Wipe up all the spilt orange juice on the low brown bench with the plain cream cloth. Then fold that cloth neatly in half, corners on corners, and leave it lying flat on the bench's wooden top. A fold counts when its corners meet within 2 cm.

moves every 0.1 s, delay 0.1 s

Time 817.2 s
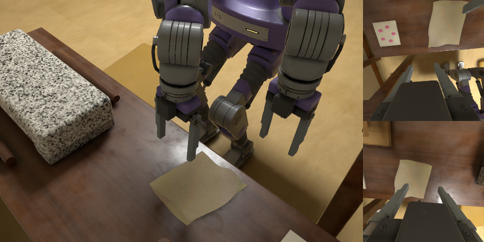C545 R499631368498600498429500571080e511535467 L551627358500600500429500571057e570505437

R500491508
R500497502
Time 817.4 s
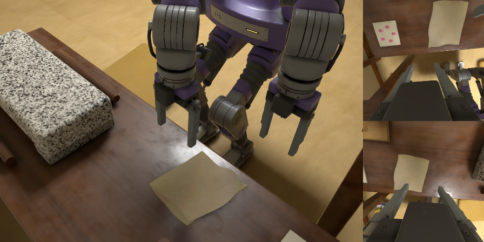C545 R499629370500600500429500571080e511534468 L551627358500600500429500571057e570505437

hold
hold
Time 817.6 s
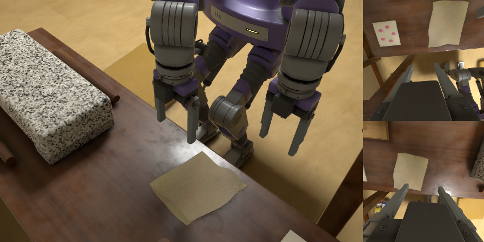C545 R499629370500600500429500571080e511533468 L551627358500600500429500571057e570505437

R504508501498500498488 L495507501500500500490
R509516502495500495462 L489516501500500500472
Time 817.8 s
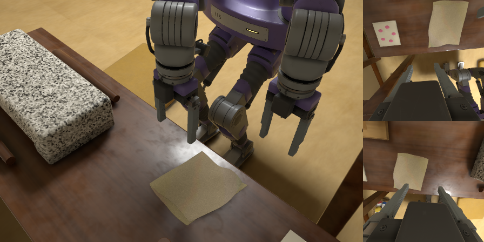C545 R499629370500600500429500571080e511533468 L550627358500600500429500571057e570505437

R514526503493500493500 L482526502
R519533505491500491460 L477533502500500500460
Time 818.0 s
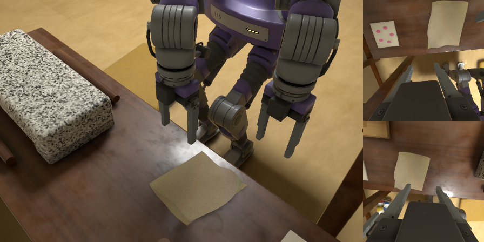C545 R502634371505600495429507570054e510532469 L547632359500600500429500571047e568508434

R522537505489500489468 L475536503500500500471
R521537505489500489467 L475537503500500500474
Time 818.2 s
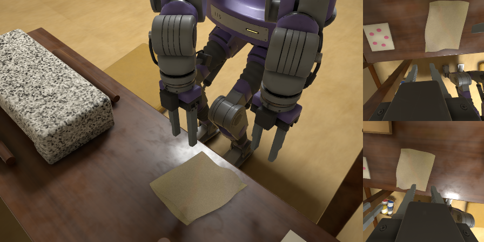C545 R506641372512599488430517570025e509532470 L542639359500600500429500571019e565512429

R519535505491500490500 L479536503
R516533503494500493500 L484535502
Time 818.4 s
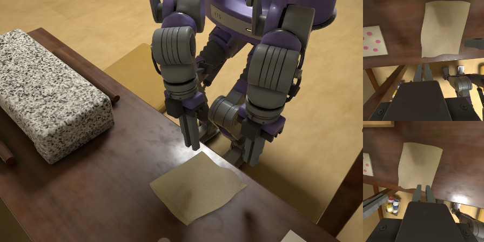C545 R510649373519596480432528568000e508533469 L537647360500600500429500571000e561517425

R512529501497500496500 L491530501
R508524500 L497525500
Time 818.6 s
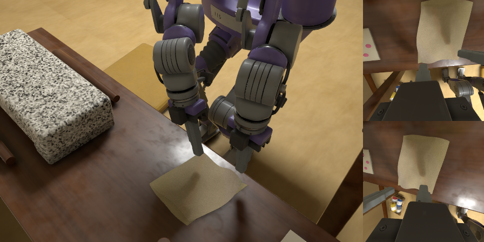C545 R514656374523594476433533567000e508537467 L534655360500600500429500571000e559521421

R504518500 L499518500
R501513500 L500513500
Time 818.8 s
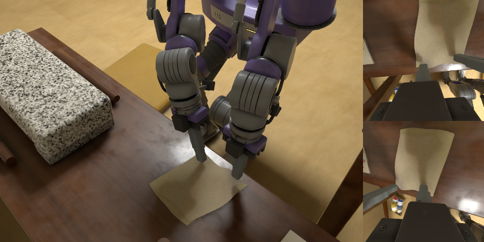C545 R515661373524594476434534566000e508540465 L534659360500600500429500571000e558524419

R500507500 L500510500
L500509500
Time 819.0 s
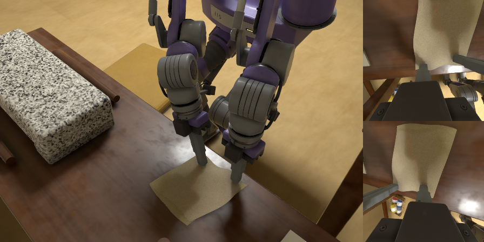C545 R515663374524594476434534566000e508540465 L534662360500600500429500571000e557525418

R499504500500500500500 L501506499
L503503498
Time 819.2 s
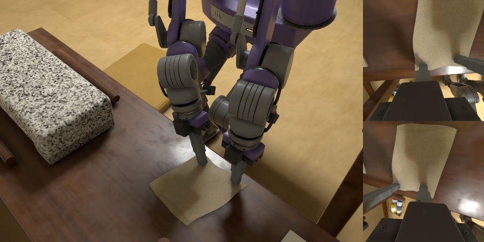C545 R515663374524594476434534566000e508540465 L534663360500600500429500571000e557526418

L504502497
L505502496
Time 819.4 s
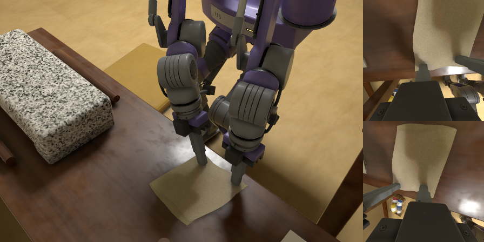C545 R515663374524594475434535566000e508540465 L534663360500600500429500571000e557526417

L505502497
L506501496
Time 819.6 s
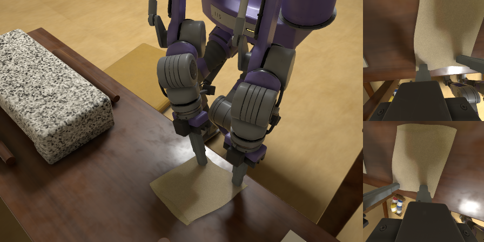C545 R515663374524594475434535566000e508540465 L535663359500600500429500571000e558526417

L505498497
L505494497
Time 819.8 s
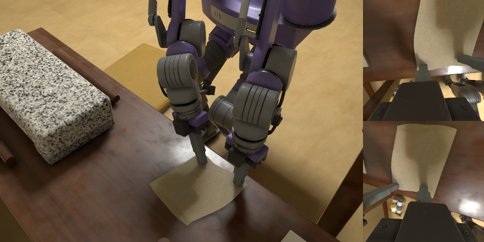C545 R515663374525594475434535566000e508540465 L536663359500600500429500571000e558526417

L504485498
L503479498
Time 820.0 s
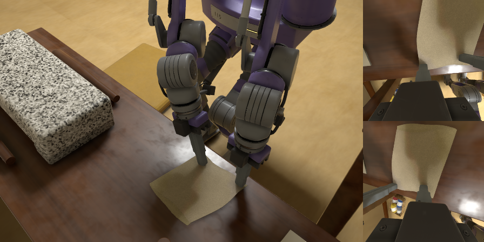C545 R515663374524594475434535566000e508540465 L537662358500600500429500571000e559524418

L502485498
L501495499
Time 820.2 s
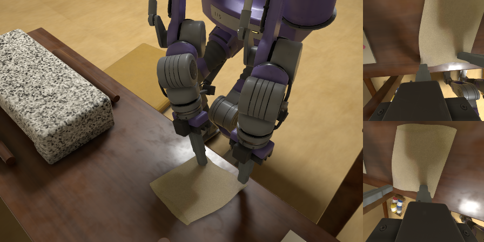C545 R515663374524594475434535566000e508540465 L537656358500600500429500571000e560522420

hold
hold
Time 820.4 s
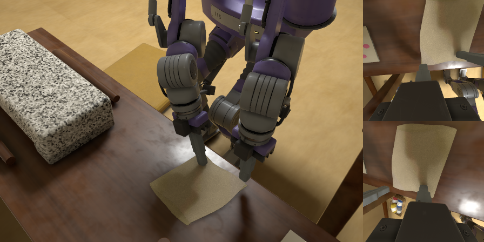C545 R515663374524594475434535566000e508540465 L538656358500600500429500571000e560522420

R498493502501500500512 L503490499500500500517
R495481504501500501532 L507479498500500500540
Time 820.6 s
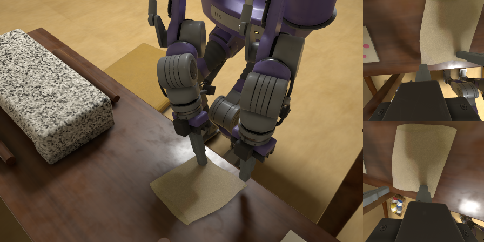C545 R515662374524594476434535566000e508539465 L538656358500600500429500571000e561521421

R490470508502500503500 L511468498500500500540
R485464512505500505540 L514463497500500500540
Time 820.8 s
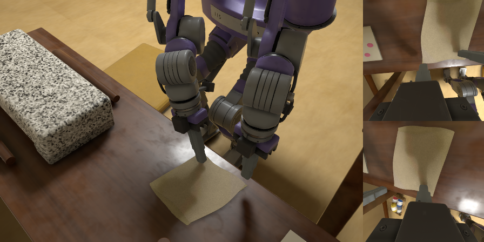C545 R513655375523595477433532567019e508534468 L540648357500600500429500571012e563516424

R481462515507500506535 L514462497500500500540
R479463516507500507539 L512465498500500500540
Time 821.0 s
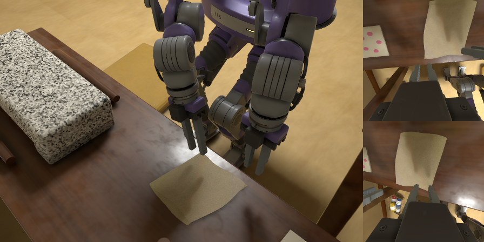C545 R509647378519597482432526568048e508529472 L543640357500600500429500571041e566512429

R479465516507500508500 L509473499500500500539
R480467514507500507518 L507482499
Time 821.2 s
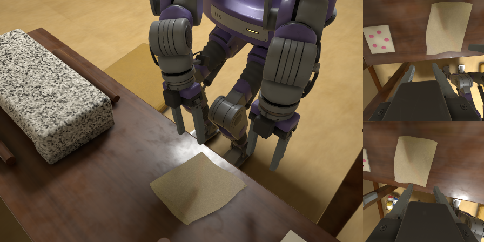C545 R505641381515598485431521569069e508524476 L545635357500600500429500571062e568509432

R485475511505500505500 L504492499
R490484508504500504500 L501498499
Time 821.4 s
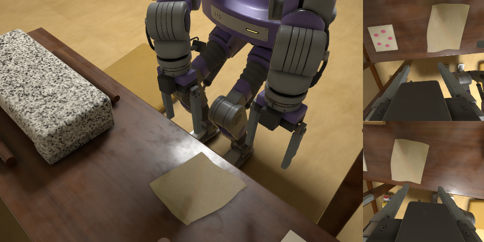C545 R501634384510599490430514570080e508521478 L546631356500600500429500571080e568508433

R495492504
hold
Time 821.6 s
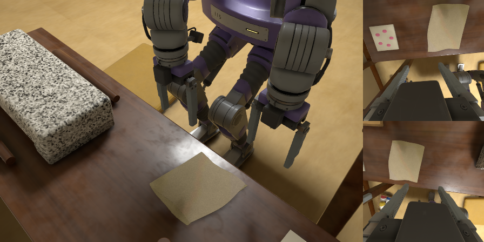C545 R500632385507599493430510570080e508520479 L546631356500600500429500571080e568508433

hold
hold
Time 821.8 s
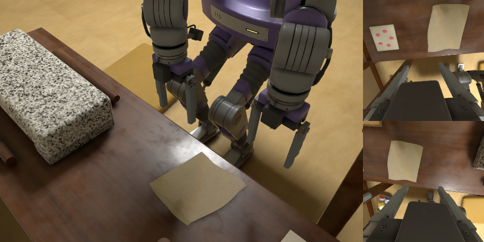C545 R500631386507599493430510570080e508520479 L546631356500600500429500571080e568508433

hold
hold
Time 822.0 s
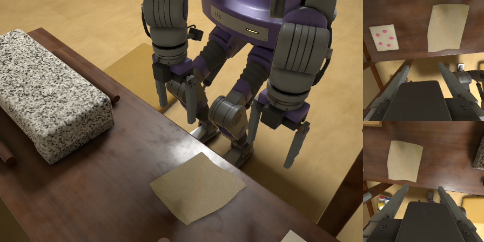C545 R500632386507599493430510570080e508520479 L546631356500600500429500571080e568508433

hold
hold
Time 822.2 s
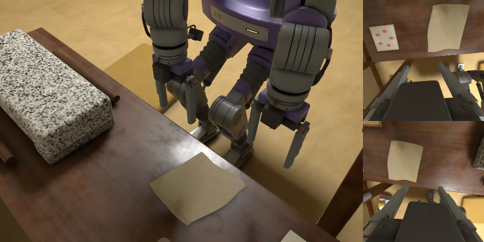C545 R500632386507599493430510570080e508520479 L546631356500600500429500571080e568508433

hold
hold
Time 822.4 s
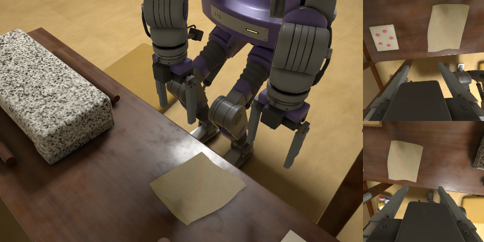C545 R500632386507599493430510570080e508520479 L546631356500600500429500571080e568508433

hold
hold
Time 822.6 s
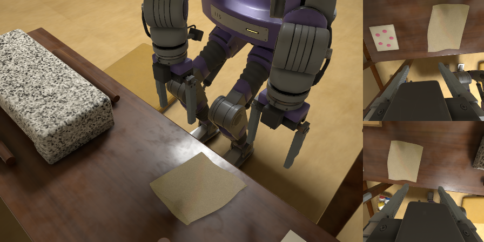C545 R500632386507599493430510570080e508520479 L546631356500600500429500571080e568508433

hold
hold
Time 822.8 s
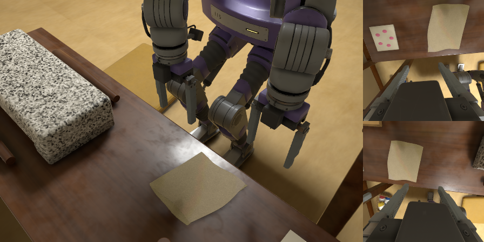C545 R500632386507599493430510570080e508520479 L546631356500600500429500571080e568508433

hold
hold
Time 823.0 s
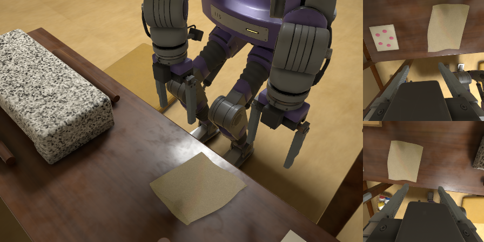C545 R500632386507599493430510570080e508520479 L546631356500600500429500571080e568508433

done
